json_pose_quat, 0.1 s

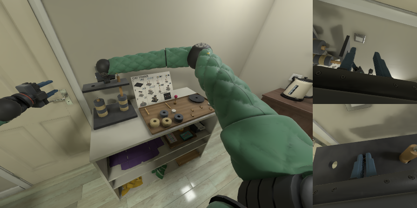R 956 38 1165, 73 13 -67, 18 -98 0, 7. L 839 297 1220, 90 -43 0, 0 0 100, 44. Base. Head -22 34. Camera 146 -29 1467, 76 -31 -57, -38 -93 1
{"right": {"position": [0.956, 0.038, 1.165], "rotation": [0.035, -0.909, -0.082, -0.407], "gripper": 0.007}, "left": {"position": [0.839, 0.297, 1.220], "rotation": [0.598, 0.598, 0.377, 0.377], "gripper": 0.044}, "base": [0.000, 0.000, 0.000], "head": [-0.388, 0.595]}

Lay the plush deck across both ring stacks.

{"right": {"position": [0.956, 0.037, 1.115], "rotation": [0.034, -0.909, -0.083, -0.407], "gripper": 0.000}, "left": {"position": [0.840, 0.297, 1.220]}, "head": [-0.386, 0.595]}
